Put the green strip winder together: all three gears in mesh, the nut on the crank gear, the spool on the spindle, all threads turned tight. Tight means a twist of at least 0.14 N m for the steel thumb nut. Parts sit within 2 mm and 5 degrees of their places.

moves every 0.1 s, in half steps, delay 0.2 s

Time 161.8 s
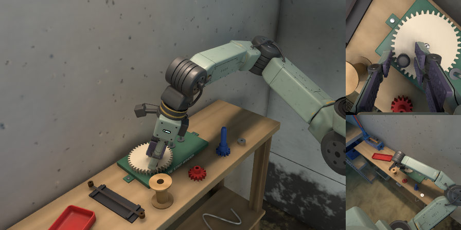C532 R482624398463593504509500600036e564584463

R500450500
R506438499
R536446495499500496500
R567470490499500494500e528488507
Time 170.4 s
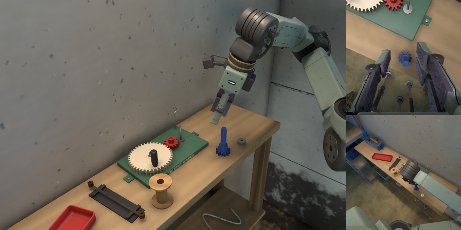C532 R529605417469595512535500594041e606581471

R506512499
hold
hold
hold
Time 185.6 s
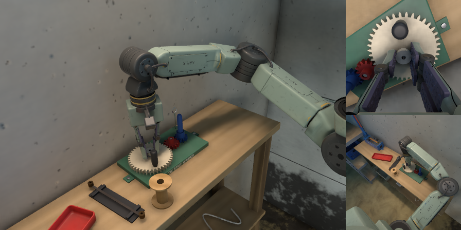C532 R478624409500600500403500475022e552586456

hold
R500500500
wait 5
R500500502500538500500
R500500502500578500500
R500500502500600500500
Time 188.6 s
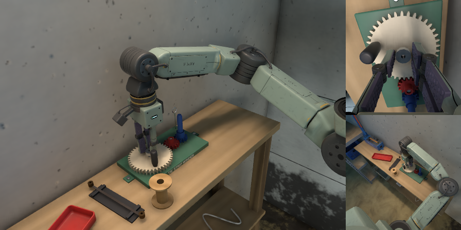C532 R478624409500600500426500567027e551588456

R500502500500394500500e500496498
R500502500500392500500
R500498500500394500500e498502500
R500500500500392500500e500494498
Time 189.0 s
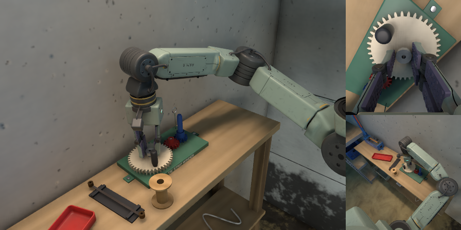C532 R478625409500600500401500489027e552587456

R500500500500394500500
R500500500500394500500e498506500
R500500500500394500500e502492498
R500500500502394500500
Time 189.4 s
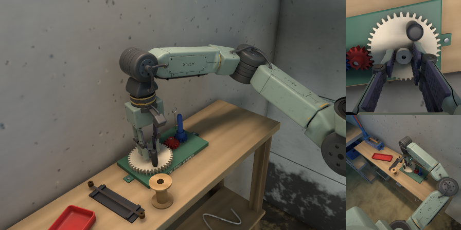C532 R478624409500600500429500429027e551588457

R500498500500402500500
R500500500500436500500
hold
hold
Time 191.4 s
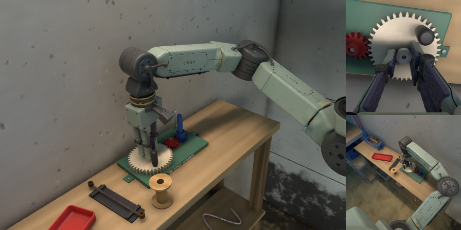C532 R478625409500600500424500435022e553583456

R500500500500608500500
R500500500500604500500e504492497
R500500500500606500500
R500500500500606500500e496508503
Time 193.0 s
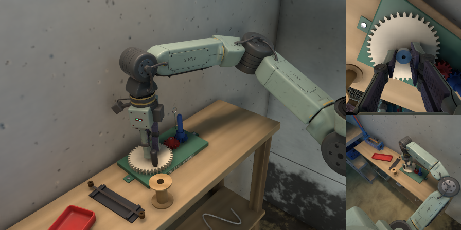C532 R478625409500600500516500599027e555579455

R500500498500392500500
R500500500500392500500
R500500500502392500500
R500500500500392500500
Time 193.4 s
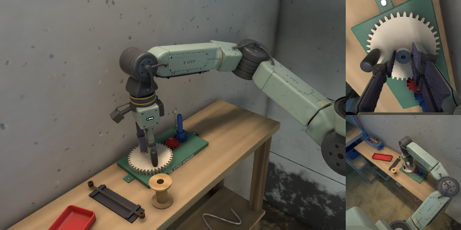C532 R478625409500600500445500584027e552585456

R500502500500394500500e498504500
R500500500500392500500
R502498500500394500500
R500500500500390500500e500496498
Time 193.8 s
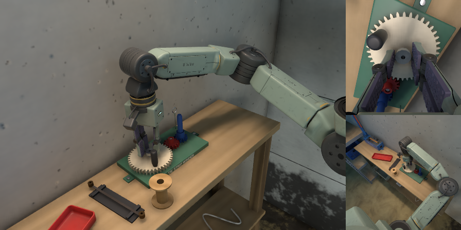C532 R478625409500600500403500523027e551587456

R500502500500394500500
R500500500500392500500
R500500500500394500500e502496500
R500502502502394500500
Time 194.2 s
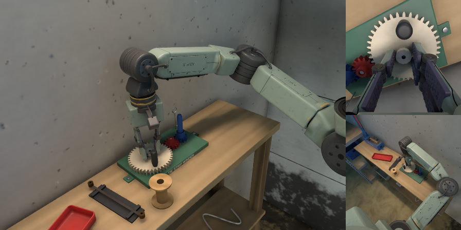C532 R478624409500600500414500449027e551589457

R500498500502394500500e498500498
R500500498500392498500e502494498
R500500500500400500500
R500500502500434500500e502498502
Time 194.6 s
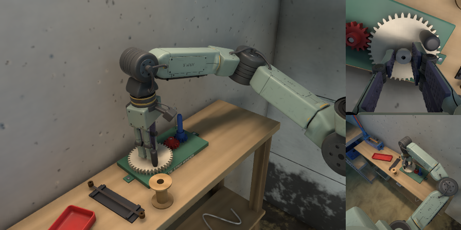C532 R478625409500600500473500404027e551587456

R500500500
R500500500
hold
R500500500500500500485
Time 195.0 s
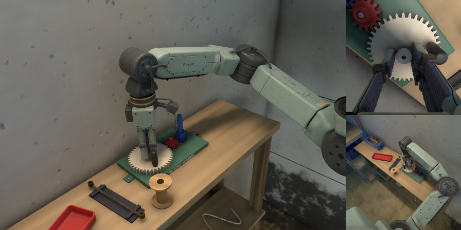C532 R478625409500600500502500400027e551587456

hold
hold
hold
hold
hold
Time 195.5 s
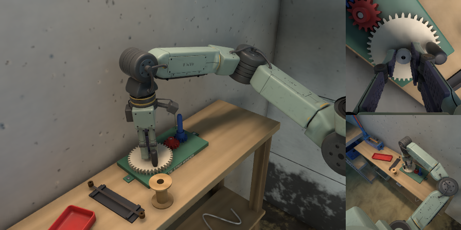C532 R478625409500600500502500400023e551587456

hold
hold
R500500500500542500500
R500500500500584500500
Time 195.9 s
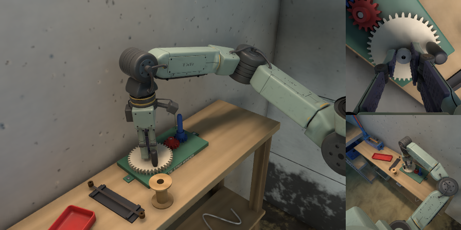C532 R478625409500600500502500400022e551587456

R500500500500604500500
R500500500500606500500
R500500500500608500500
R500500500500610500500
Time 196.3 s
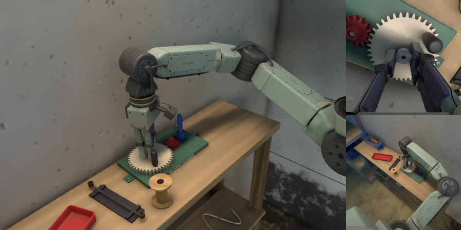C532 R478625409500600500449500414022e553583456

R500500500500608500500
R500500500500608500500e504492497
R500500500500608502500
R500500500500606500500e498506502
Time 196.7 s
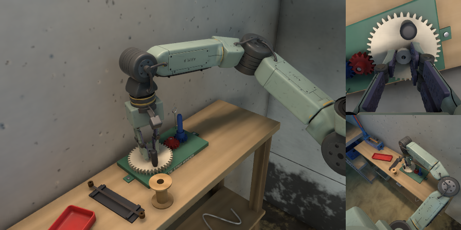C532 R478625409500600500403500474022e555578455

R500500500500606500500e498502500
R500500500500606500500e498506502
R500500500500608500500e498502500
R500500500500606500500
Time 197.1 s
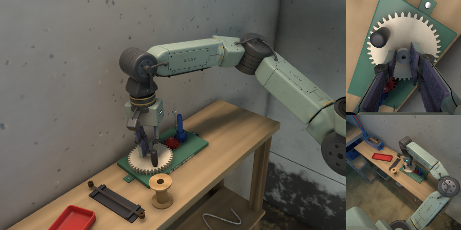C532 R478625409500600500412500548022e555579455

R500500500500608500500e500500500
R500500500502608500500e500502500
R500500502500608500500e498506500
R500500502500602500500e498504500
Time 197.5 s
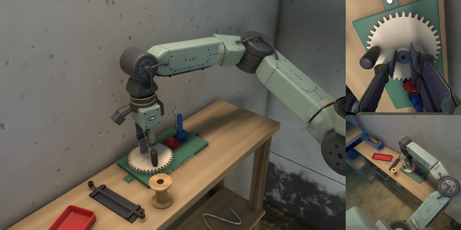C532 R478625409500600500469500595022e555579455

R500500502500564500500
R500500502500520500510
R500500500500462500505
R500500502502418500500
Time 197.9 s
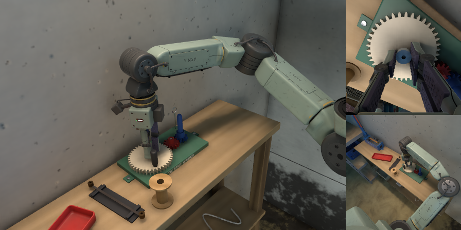C532 R478625409500600500525500597022e555579455

R500500502500396500500
R500500500500394500500
R500500498500394500500
R500500498500392500500
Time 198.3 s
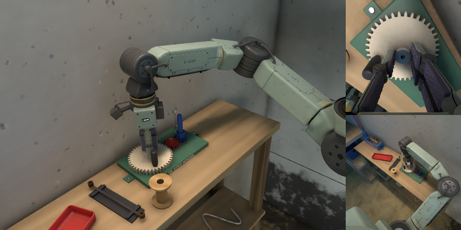C532 R478625409500600500461500592027e553584456

R500500500500392500500
R500500500500392500500e498502500
R500500500502394500500
R500500500502394500500e498502498
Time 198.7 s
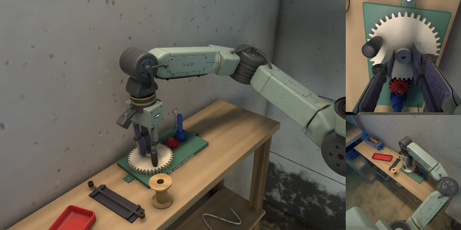C532 R478625409500600500412500548027e551588457

R500502500500392500500e502496500
R500500502500392498500
R502498500500392500500e498502500
R500500498500390500500e502492498
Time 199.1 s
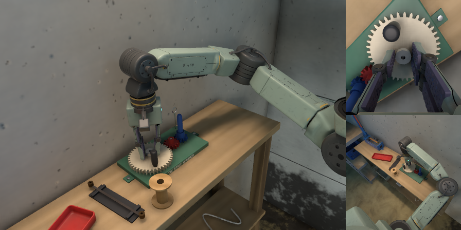C532 R478625409500600500403500475027e551587456

R500500500500392500500
R500498500500392500500e498504500
R500500500500394500500e502496500
R500502500500400500500
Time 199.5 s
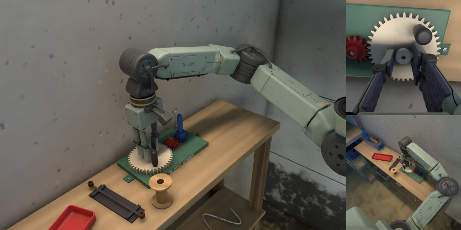C532 R478625409500600500448500415027e551588456

R500500500500436500500
R500500500500474500500
hold
hold
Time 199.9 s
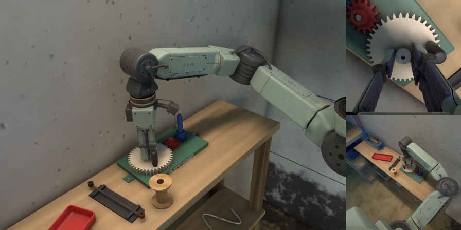C532 R478625409500600500502500400027e551588457

R498500500500502500485
R498502500
R500502500
hold
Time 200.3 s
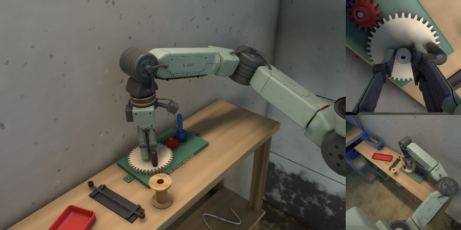C532 R478625409500600500502500400024e551588456

hold
hold
hold
hold
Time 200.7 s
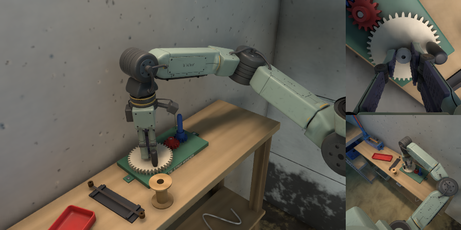C532 R478625409500600500502500400022e551588457

R502502500500542498500
R502502500500584498500
R502502500500604500500e513468495
R502502500500608500500
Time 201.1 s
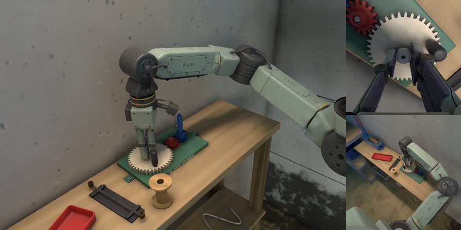C532 R478625409500600500475500403022e552586456

R502500500500610500500
R500500500500610500500
R500500500500606500500
R500500500500608500500e502494500
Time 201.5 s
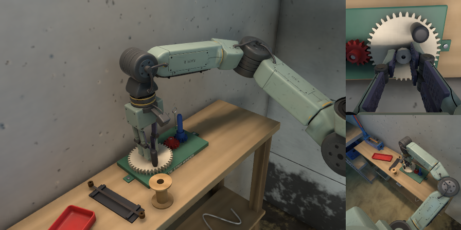C532 R478625409500600500415500447022e554580455

R500500500500608500500
R500500500500610500500e500502502
R500500500500606500500e500502500
R500500500500606500500e500500500
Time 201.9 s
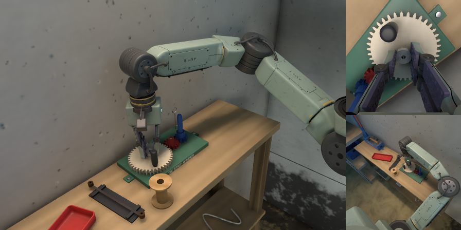C532 R478625409500600500402500521022e555578455

R500500500500608500500e500504502
R500500500500608500500
R500500500500608500500e498506502
R500500500500610500500e500502502
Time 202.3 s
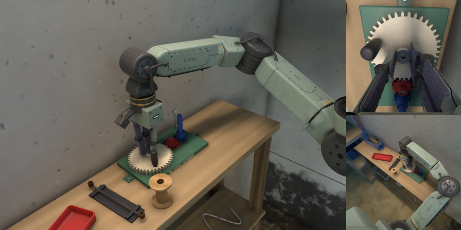C532 R478625409500600500442500582022e555578455

R500500500500608500500e502498500
R500500500500598500500e500502500
R500500500500564500500
R500500500500518500510
